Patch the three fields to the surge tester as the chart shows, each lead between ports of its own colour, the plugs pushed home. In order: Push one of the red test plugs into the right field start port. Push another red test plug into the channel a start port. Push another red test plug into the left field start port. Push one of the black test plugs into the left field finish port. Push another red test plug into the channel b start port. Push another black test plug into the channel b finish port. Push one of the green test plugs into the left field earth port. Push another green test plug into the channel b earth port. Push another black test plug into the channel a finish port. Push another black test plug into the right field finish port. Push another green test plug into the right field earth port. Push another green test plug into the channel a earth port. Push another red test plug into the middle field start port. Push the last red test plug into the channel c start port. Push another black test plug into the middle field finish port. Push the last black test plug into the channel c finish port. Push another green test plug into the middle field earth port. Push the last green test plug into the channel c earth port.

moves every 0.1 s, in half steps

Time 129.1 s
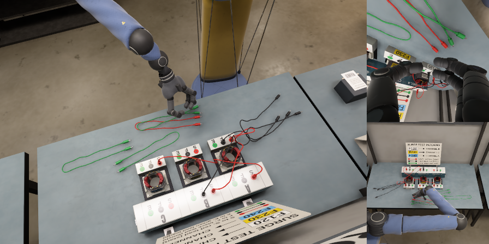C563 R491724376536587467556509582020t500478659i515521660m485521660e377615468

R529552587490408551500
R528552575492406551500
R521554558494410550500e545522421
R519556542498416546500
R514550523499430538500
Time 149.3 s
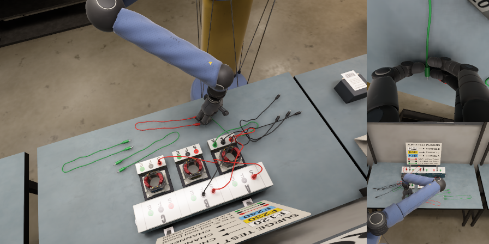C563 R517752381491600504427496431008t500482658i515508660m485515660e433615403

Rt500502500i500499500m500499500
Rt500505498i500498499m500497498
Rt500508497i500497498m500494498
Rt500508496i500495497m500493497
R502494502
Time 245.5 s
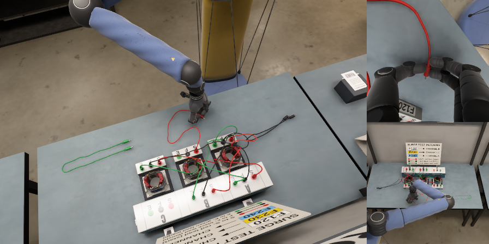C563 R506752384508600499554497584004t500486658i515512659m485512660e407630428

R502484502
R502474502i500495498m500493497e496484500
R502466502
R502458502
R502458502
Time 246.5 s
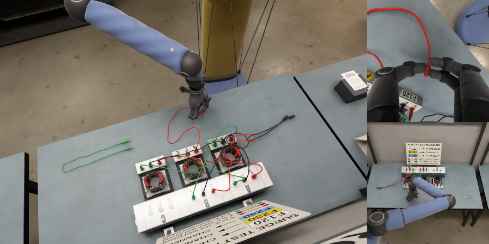C563 R506742384509600498555496583004t500486658i515512660m485512660e405625428

R500438496496540478500t500508495m500492496
R499408486495564463500t500509495i500493497
R500392472494578453500e415464607
R498384452498582448500
R499384436501580444500
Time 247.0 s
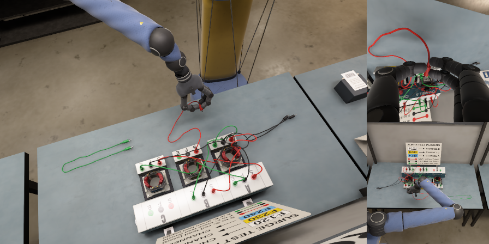C563 R506716375538590479589470534003t500486658i515512660m485512660e387617449

R500390424505574444500
R497396415507570444500
R492404407507564444500
R486412401509560443500
R481424394513556441500e488498525
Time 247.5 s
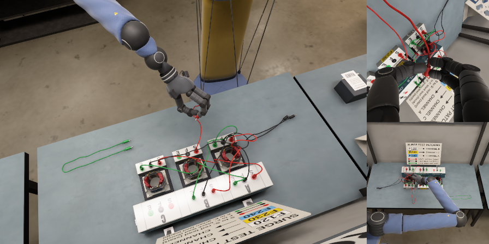C563 R505692352557571458572432483003t500486658i515512660m485512660e379614464

R475438386515556439500e495504512
R470458381517552441500e502514498
R462476376519550439500
R456492376519548439500
R452502376519546439500
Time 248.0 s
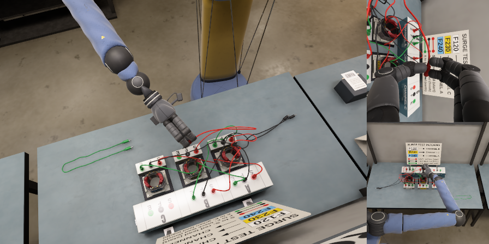C563 R494683315564545438504417444003t500486658i515511660m485512660e381619461

R448506377519542437500
R448508379517540435500
R446518381518540431500e540570459
R449530387518538427500e550582454
R460562406518532431500
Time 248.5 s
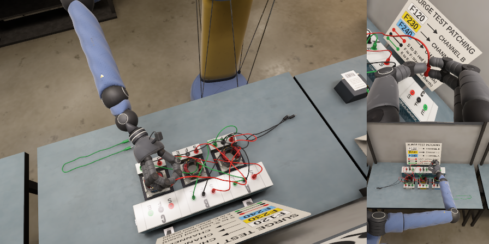C563 R480688283560519423439449440003t500486658i515511660m485512660e390635450

R472596429519526439500
R484612453518522449500
R492608471515518459500e562596479
R499586488510512473500
R502556496505508482500
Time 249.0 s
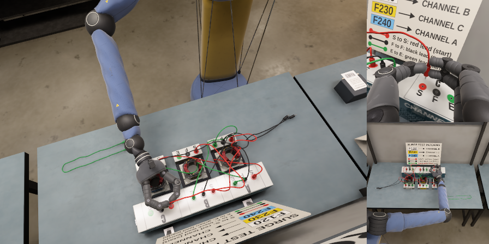C563 R476714273555509417418485445003t500486658i515511660m485512660e405659444

R502526500
R504508502502502498500
R502498502500502500500
hold
hold
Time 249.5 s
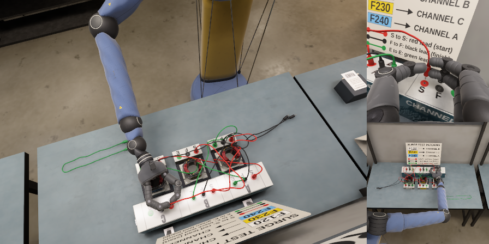C563 R477717272553509416417487446003t500486658i515511660m485512660e407662444

hold
hold
R502494502
hold
R502494504
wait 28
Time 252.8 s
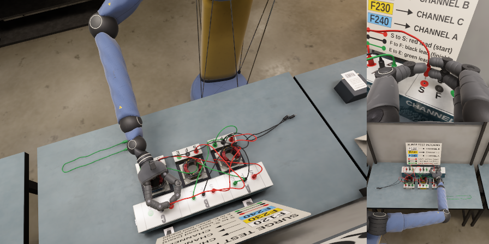C563 R477717273553509416417487446003t500486658i515511660m485512660e407662445

hold
hold
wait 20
R500504502498500498500t500511494i500492496m500490495
R500514502t500514491i500489494m500487493
R502514502498500498500
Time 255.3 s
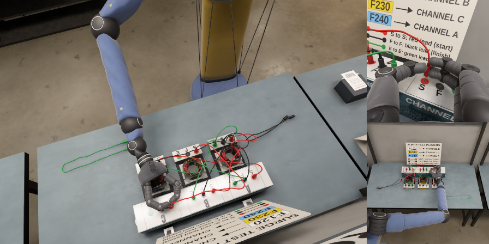C563 R476719273554507416417488446002t500487658i515511660m485512660e408664444

R502506502t500515491
R502504502i500489494m500487493
R502504502
R502506504
R500506504
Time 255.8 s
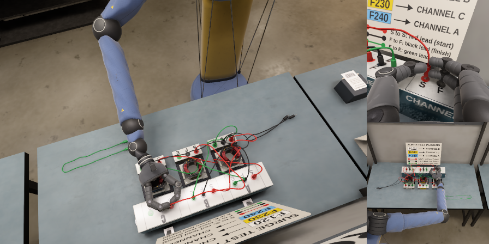C563 R476721273553507416417488446002t500487659i515511660m485512660e409666444

R500510504t500513492i500490495
R500516504t500515491i500489494m500486493
R500518504
R500520504
R502522504t500515490
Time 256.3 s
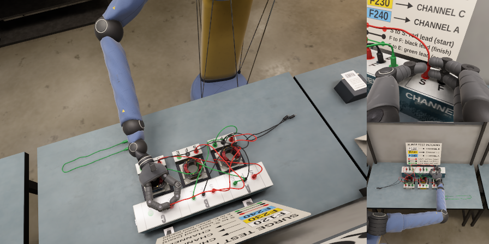C563 R476723273553506416417488446002t500487659i515511659m485511661e410667444

R502522504
hold
R502512502
R502506502
R502502502e502496494
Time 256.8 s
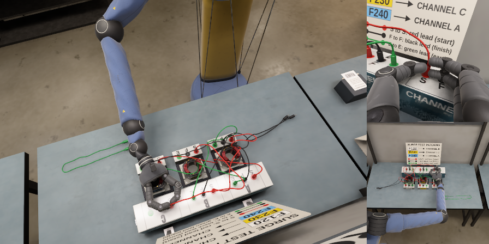C563 R476724273553506416417488446002t500487659i515511659m485511661e411668444

hold
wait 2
Rt500510493i500494496m500492494
Rt500500497i500503499m500502497
Rt500492500i500509501m500508499
Rt500491500i500510501m500509500
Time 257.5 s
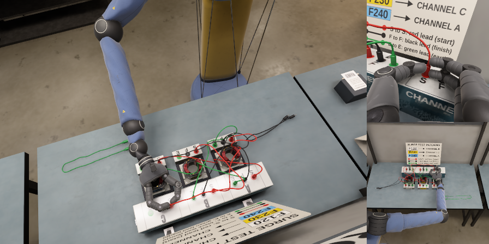C563 R476724273553507416417488446007t500485658i515513659m485514659e410667444

R502498504t500491501i500509501m500509501
Rt500496500i500504500m500508501
Rt500499500i500501500
R502496504t500501500
R497492510
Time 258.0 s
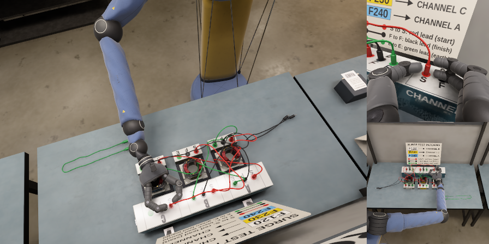C563 R476724273553507416417488446023t500477658i515521660m485524660e410667444

R493486515
R482478527m500498500
R471474536m500497500
R455474536m500497500
R441476531498498500500
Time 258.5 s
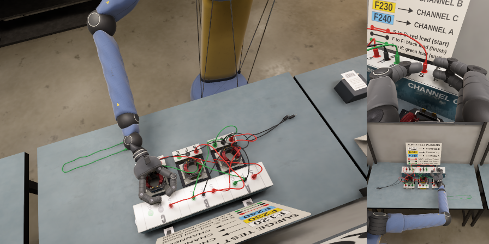C563 R469720280553507416416488447021t500478658i515521660m485522660e402663451

R428480524m500499500e474478520
R428474516498498504500
R451440512490494519500
R483404513481490539500
R499380518473484558500
